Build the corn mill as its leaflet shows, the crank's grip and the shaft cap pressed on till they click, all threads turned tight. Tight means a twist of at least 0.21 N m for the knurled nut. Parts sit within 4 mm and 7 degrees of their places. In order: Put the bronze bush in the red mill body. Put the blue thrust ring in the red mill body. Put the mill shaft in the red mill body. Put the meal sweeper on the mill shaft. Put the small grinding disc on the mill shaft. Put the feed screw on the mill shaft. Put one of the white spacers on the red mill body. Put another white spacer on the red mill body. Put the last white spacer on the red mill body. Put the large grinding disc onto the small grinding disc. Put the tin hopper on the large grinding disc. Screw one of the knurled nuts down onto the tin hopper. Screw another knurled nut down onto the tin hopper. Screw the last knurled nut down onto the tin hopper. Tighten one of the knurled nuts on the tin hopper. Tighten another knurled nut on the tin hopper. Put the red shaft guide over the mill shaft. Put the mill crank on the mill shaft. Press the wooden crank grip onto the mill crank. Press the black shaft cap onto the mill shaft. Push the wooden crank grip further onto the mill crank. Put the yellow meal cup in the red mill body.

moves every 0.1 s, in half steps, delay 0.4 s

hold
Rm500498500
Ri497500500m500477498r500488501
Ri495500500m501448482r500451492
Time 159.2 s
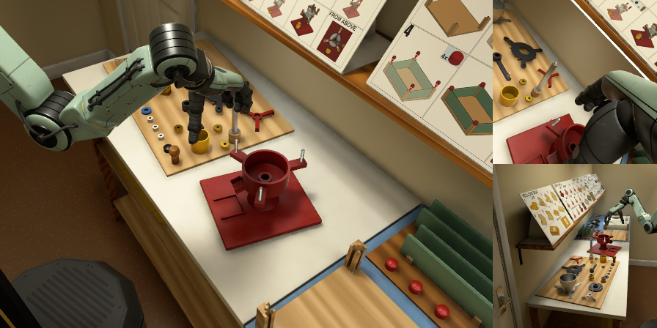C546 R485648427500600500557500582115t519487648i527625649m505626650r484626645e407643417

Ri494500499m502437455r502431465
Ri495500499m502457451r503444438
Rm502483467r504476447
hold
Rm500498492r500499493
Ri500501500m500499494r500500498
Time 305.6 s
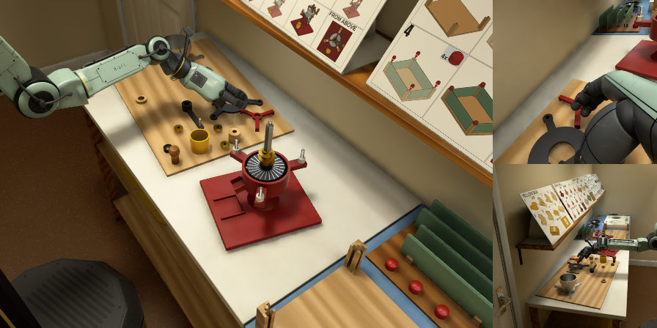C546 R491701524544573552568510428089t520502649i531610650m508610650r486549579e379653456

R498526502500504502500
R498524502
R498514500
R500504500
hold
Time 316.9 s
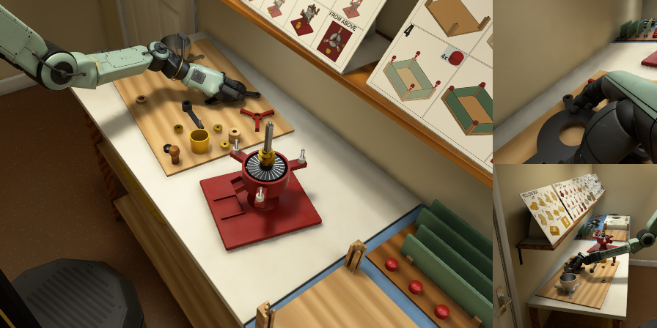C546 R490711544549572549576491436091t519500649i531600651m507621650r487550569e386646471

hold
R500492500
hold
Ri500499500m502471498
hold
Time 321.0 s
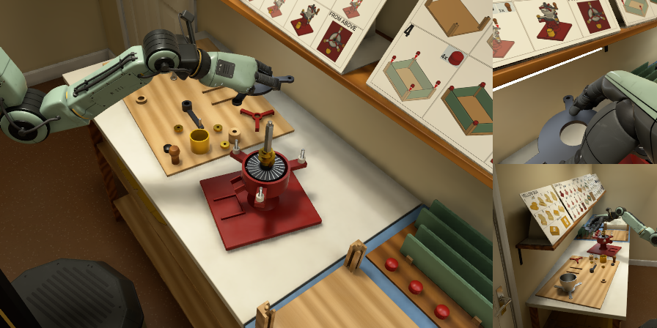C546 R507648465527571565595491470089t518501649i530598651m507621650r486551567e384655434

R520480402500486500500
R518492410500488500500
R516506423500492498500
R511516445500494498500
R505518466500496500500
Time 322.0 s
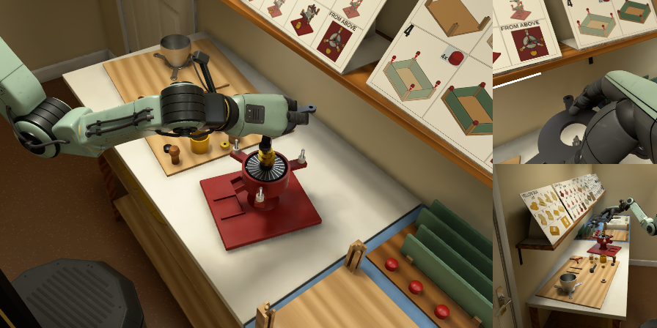C546 R515646428515570570599491487089t518501649i530598651m507622650r486551567e401646415

hold
hold
R498494498
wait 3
R498520500
R498544500500498498500
R496562501
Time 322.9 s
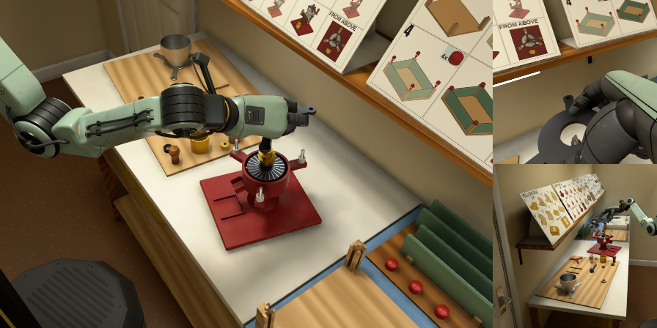C546 R514645428516570569599491487089t518501649i530598651m507622650r486551567e401646415

R496568499
R496572499
R498568498
R498560498
R498544498
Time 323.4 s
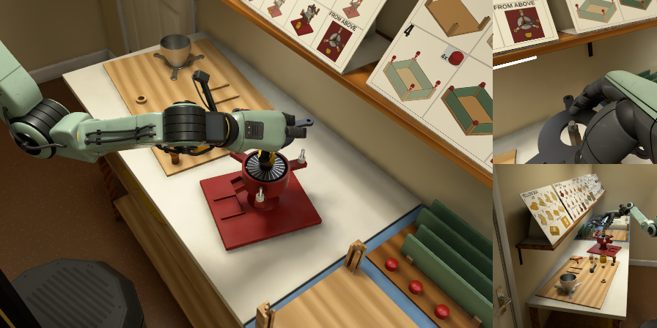C546 R514661428515570569599491488089t518501649i530598651m507622650r486551567e397648416

R498522500
hold
hold
hold
R498496498
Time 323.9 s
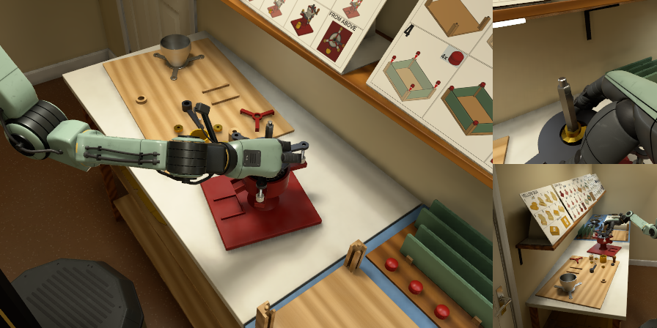C546 R514674428515570570599491488089t518501649i530598651m507621650r486551567e395649417

R500500498
R500504498
R498504498
R498504498
R498506500
R498506500
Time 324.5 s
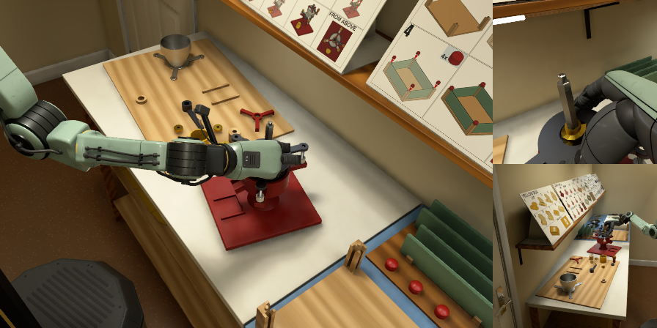C546 R514675428515570569599490488089t518501649i530598651m507622650r486551567e395649417

R498506498
R500506498
R500506498
R498504500t502533499i499499500m502470499
R498504500
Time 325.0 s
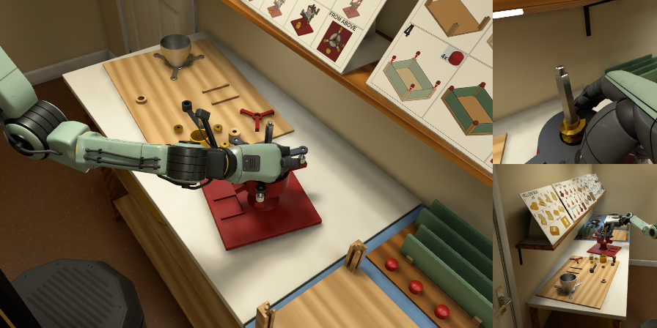C546 R514678428515570569599490488089t518501649i530598651m507622650r486551567e394650417

R498506498
R498506498
R498504498
hold
R500502500
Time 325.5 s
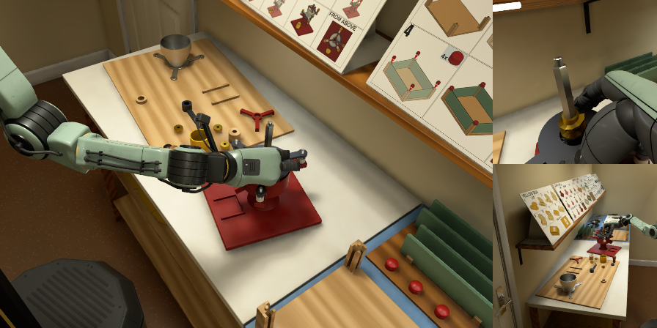C546 R514680428515570569599490488089t518501649i529598651m507622650r486551567e394650418

R500502500500502498500
R498496500500500500500
R498496500500500498500
hold
R500496500500502498500
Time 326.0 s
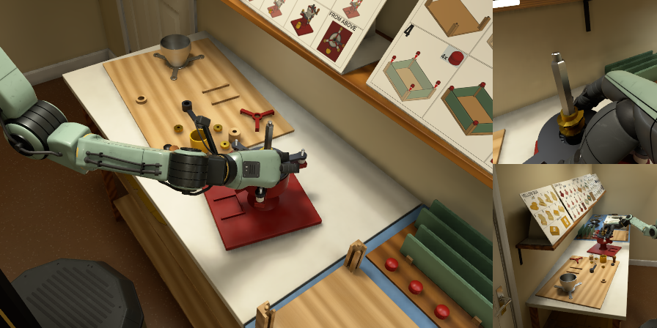C546 R514681428515570569599491488089t520501649i529598651m507621650r486551567e394649417

Rt499533499
hold
R500500500t499523500m501479500
Rt500507501m501494501
R500498500t500499500i500501500m500501500
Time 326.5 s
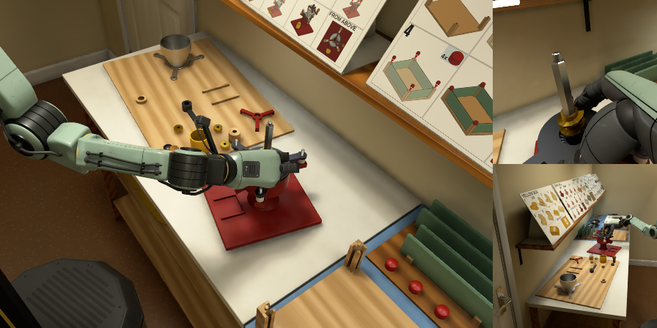C546 R514681428515570569599491488089t520501649i529598651m508622650r486551567e394650417

R500496500
R498492500i500502500m500501500
R498472498t500500501i500502500
R499448494t500497500i500504500m500501500
R499422488t500493500i501511500m500501500r500498504
R498402482t500490498i501517499r500497507
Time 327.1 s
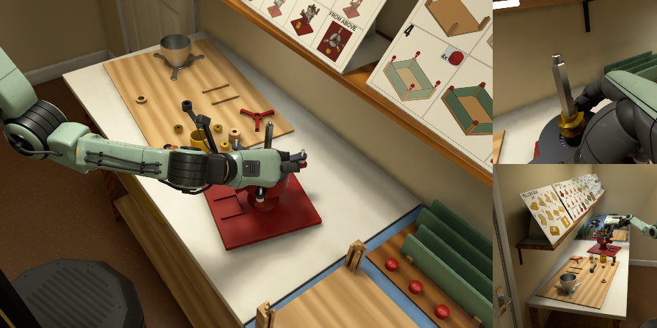C546 R514679428515570569599491487093t520499649i529599651m508624650r486551567e394650417

R496394480i501515500m500501500r500497508
R492400491t500495499i501514499r500499507
R480424533498500500500r500500505
R469450574496498501500i500504499
R464474598495498503500
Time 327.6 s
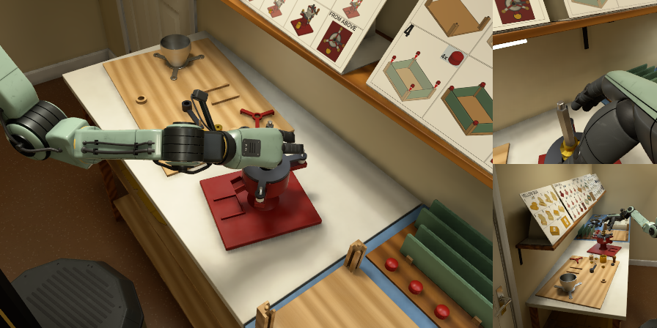C546 R513655424516571569599490487114t520489648i530620651m508625650r487548575e397648415

R463488604495498503500r500500501
R463492602495498503500
R462494600
R460500601496500501500
R460504601494500501500
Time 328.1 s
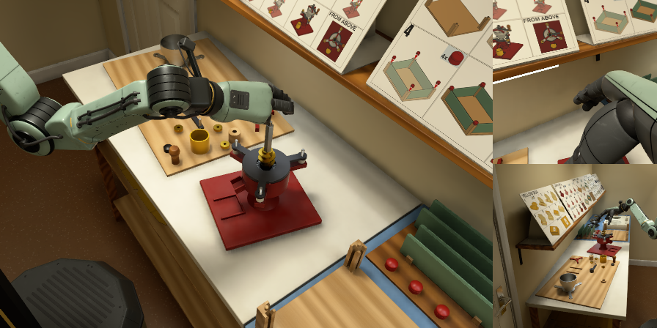C546 R504645446515574565599491487115t520487647i531625649m508625650r487548580e394651423

R461508603495498503500
R460512601495498503500
R461516596495498503500
R459520597494498501500
R459522597494498501500
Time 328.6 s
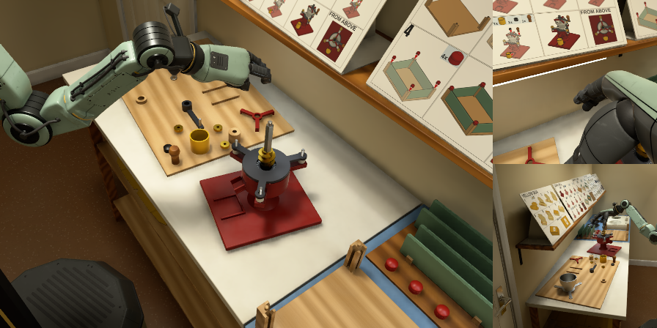C546 R493646474513578561599493488115t520487647i531625649m508625650r487548580e385654433

R459526597495500503500
R459530597495500503500
R459532595494498501500
R459532593494498501500
R459534593495500503500
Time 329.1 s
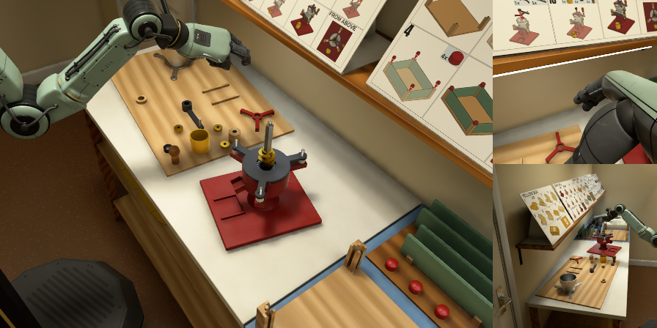C546 R483652498512582557599494488115t520487647i531625649m508625650r487548580e378656441

R459534593495500503500
R459534593494498501500
R461532594494498501500
R460532592495498503500
R459534593495500503500
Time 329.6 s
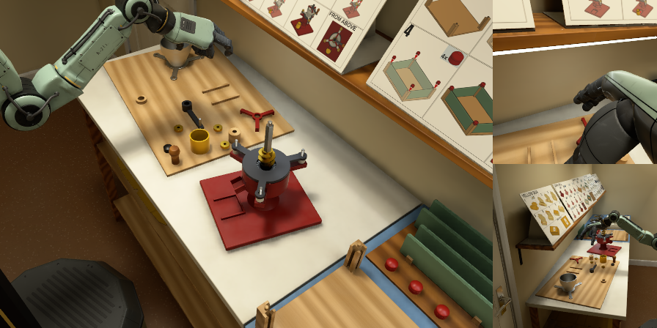C546 R471661524510585551599495489115t520487647i531625649m508625650r487548580e375656448

R459534593494500501500
R459534595494498501500
R459532595497498503500
R459532593497500503500
R460534590494500501500
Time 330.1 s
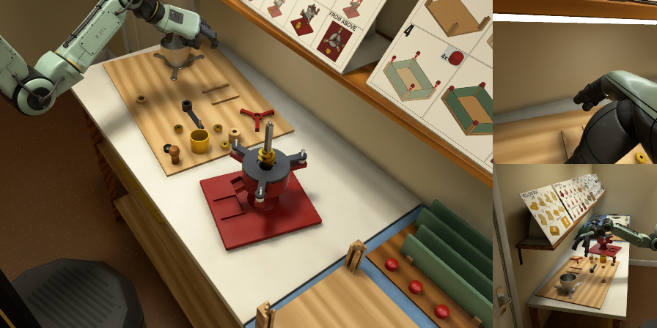C546 R460671550508588546599496490115t520487647i531625649m508625650r487548580e375653460

R460534592494498501500
R462532588495498503500
R470528568
R481520543498500500500
R492510518
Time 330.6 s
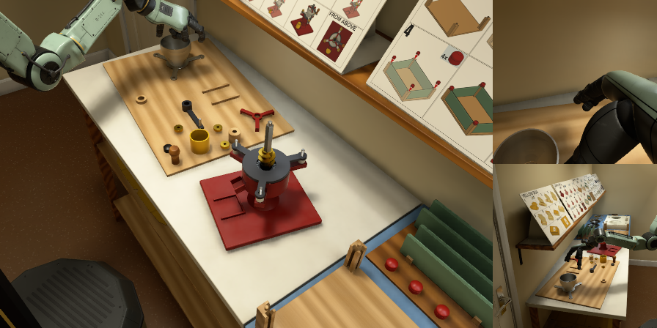C546 R449681577506591541600498491115t520487647i531625649m508625650r487548580e376646477

hold
hold
hold
R500500500
hold
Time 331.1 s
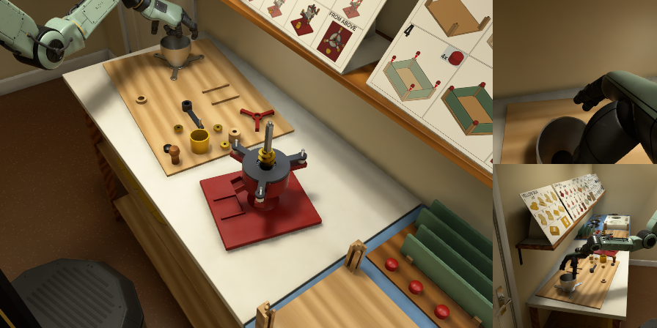C546 R444685587505592539600498491115t520487647i531625649m508625650r487548580e376642485

R500500500
R502502500
hold
hold
hold
hold
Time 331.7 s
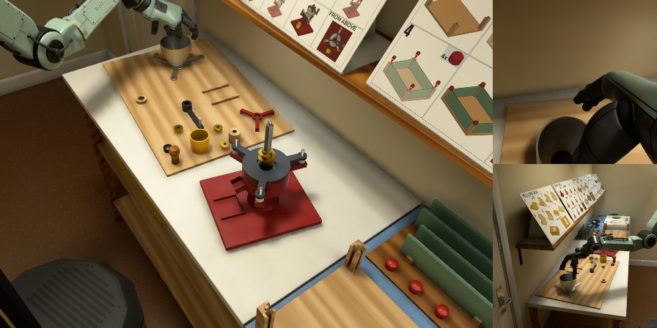C546 R444686587505592539600498491115t520487647i531625649m508625650r487548580e376642485

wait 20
R500502500
R500520500
R500540500
R500544500
R500538500
R500522498
hold
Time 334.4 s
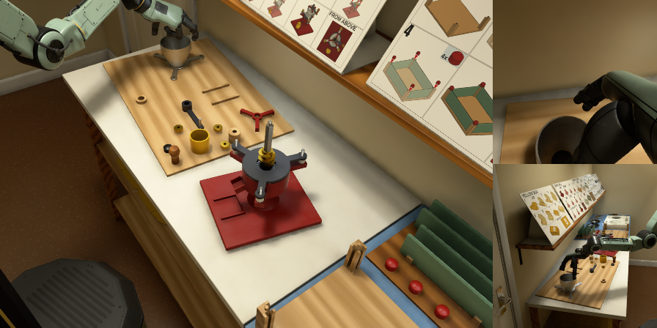C546 R444690587505592539600498491115t520487647i531625649m508625650r487548580e376642485

R500500500
hold
hold
hold
hold
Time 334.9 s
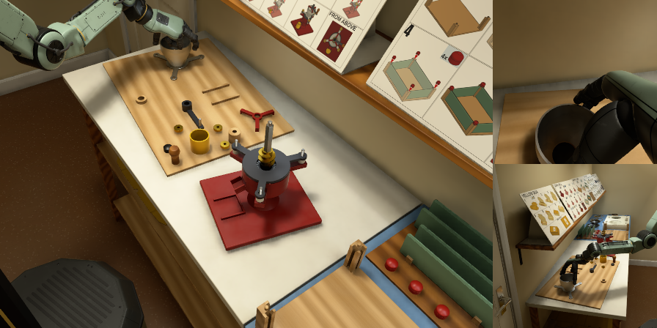C546 R444696587505592539600498491115t520487647i531625649m508625650r487548580e376642485

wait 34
Rt500506501i500496501m501499499
Rt500509501i500493501m501496499
Rt500508501m500496500
Rt500501500i500496500m500495500
Ri500501500m500495500
Rm500495500
Rm500499500
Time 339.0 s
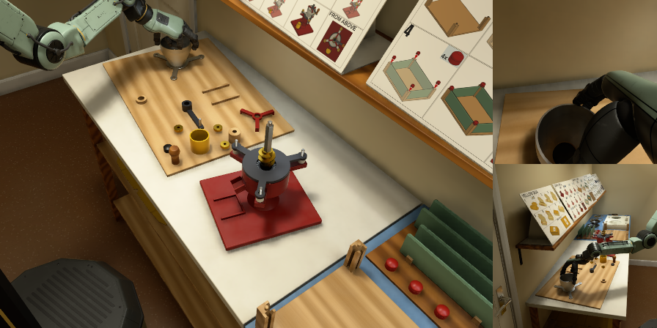C546 R444696588505592539600498491107t520494648i531619650m508622650r487548580e376642485

Rt500511502i500495501m500496501r500500499
Rt500522502i500489501m500491500r500500496
Rt500529502i499486502m500486500
R502496498r500500496
R507482486t500527501m500485499r500500497
R514464468i499487501r500500497
R525454444500502500500r500501497
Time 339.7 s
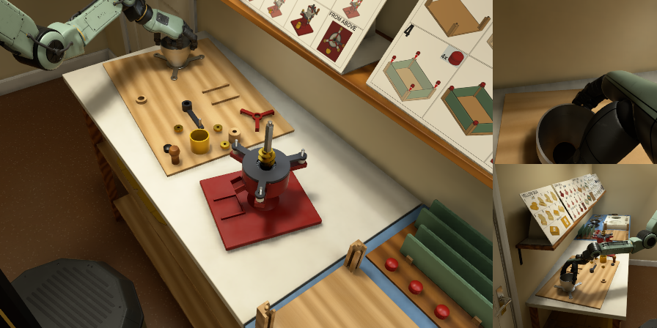C546 R444696587505592539600498491101t520497649i531617650m508617650r487548576e376642485

R534452421t501527501m500485500r500501497
R540456410500502500500
R541458407r500501497
R542458409498502500500
R542458409498504500500
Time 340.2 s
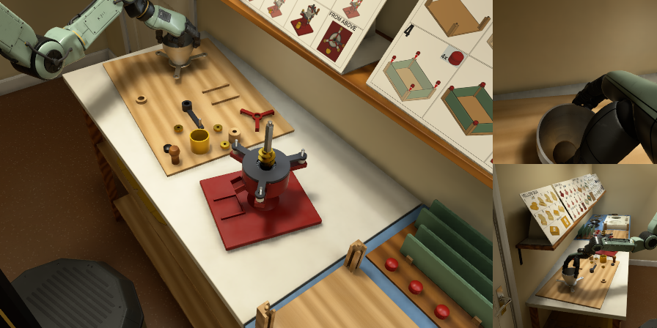C546 R449687576506592539599498490101t519497649i531616650m508617650r487549571e376647476

R542460409500504500500t502527501r500502499
R542460409
R542458409500502500500
R541458407
R542458409498504500500
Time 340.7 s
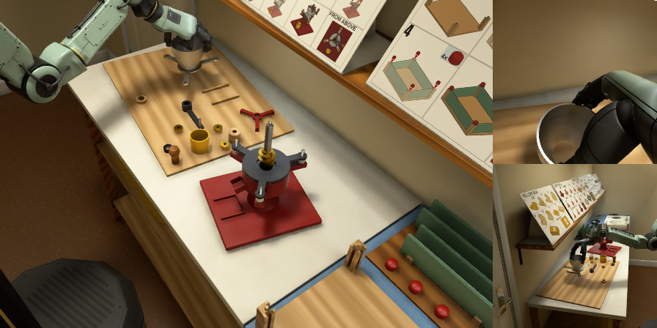C546 R462674547506592539599499487101t520497649i531616650m508617650r487551568e377652463

R542458409
R540458410500504498500
R540460410
R542458409498502500500
R542456411498502500500
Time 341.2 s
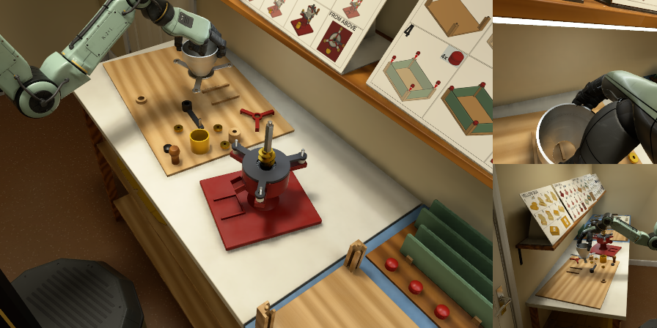C546 R474663522507592539599499485101t520497649i531617650m508617650r487552568e379654454

R540458410500504500500
R540460410
R540458410
R542458409498504500500
R542460409
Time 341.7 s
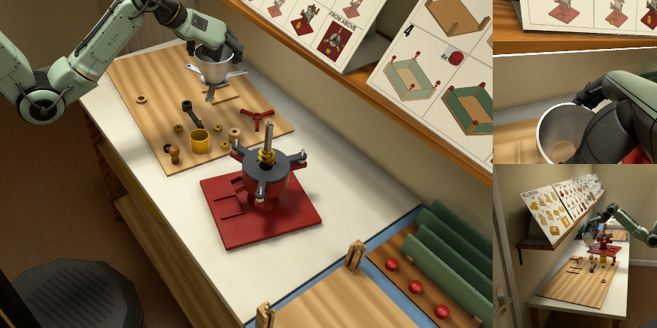C546 R485652496508592539598499482101t520497649i531617650m508617650r487552568e386653448

R540458410500504500500
R540458410
R540458410500502498500
R540458410498504498500
R540458410
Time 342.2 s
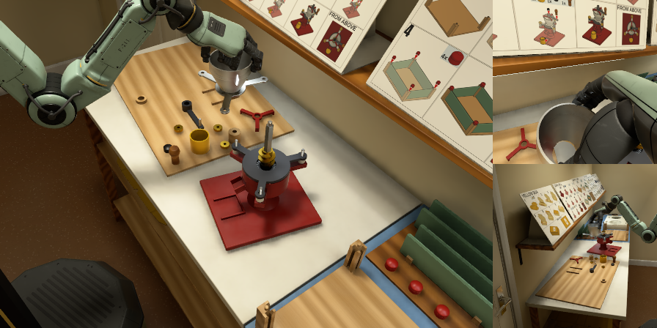C546 R496640471509592539598499480101t520497649i531617650m508617650r487552568e397649441

R540458410500504500500
R540458410
R540464408
R538474412498504498500t500526501i499487502
R529496436
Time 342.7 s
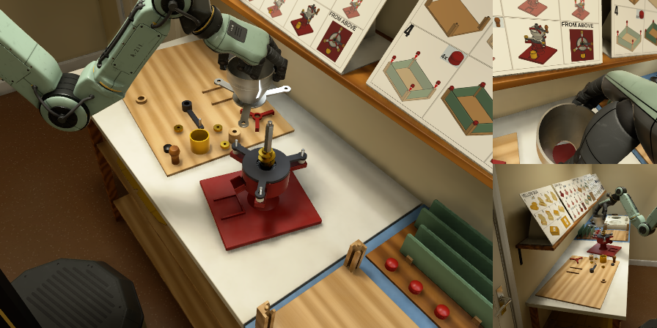C546 R507630448510592538597499478101t520497649i531617650m508617650r487552568e411642430

R515516464
R505516487
R500504498
hold
hold
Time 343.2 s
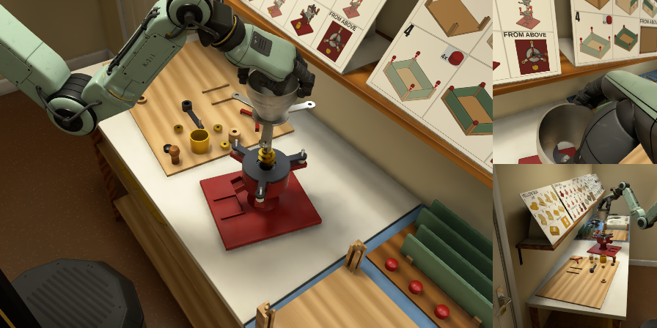C546 R516627428511592538597499476101t520497649i531617650m508617650r487552568e418636421

R500520500
R498546502
R498564502500500502500
R498572502
R498576500
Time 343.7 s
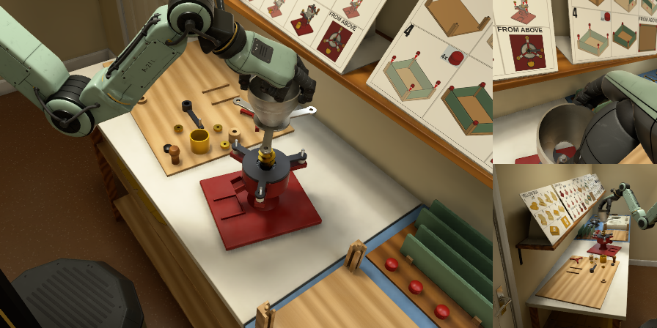C546 R516631427511592537597498476101t520497649i531617650m508617650r487552568e416637421

R498574500
R498562500
R498544500
R498522500
hold
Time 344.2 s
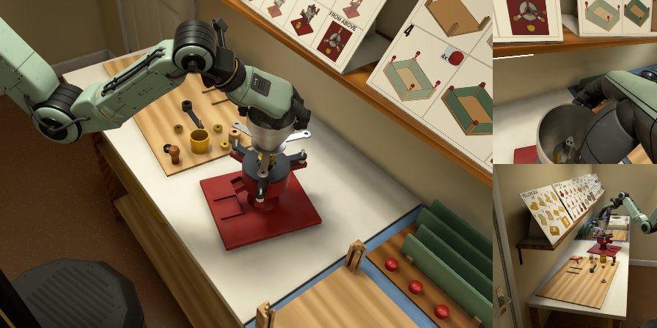C546 R516652428510592538597499476101t520497649i531617650m508617650r487552568e407644423

R498498500
hold
hold
hold
R500500500
hold
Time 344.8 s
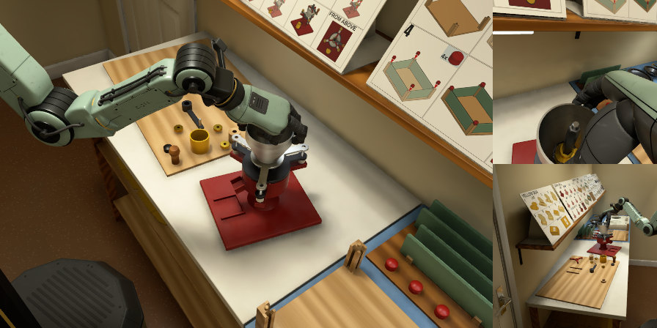C546 R515656428510592538597499476101t520497649i531617650m508617650r487552568e404645423

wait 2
R498500498
R498500498498500500500
hold
Rt502526502i498486502
R500498500
hold
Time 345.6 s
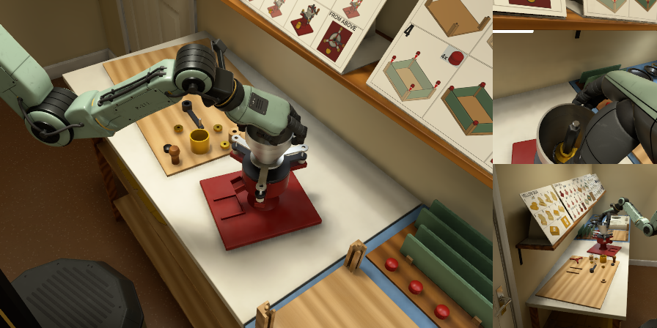C546 R515657428510592537597499476101t519497649i531617650m508617650r487552568e404646423

hold
R500502500
R500506502502500500500
R500508502
R500508500
R498508498
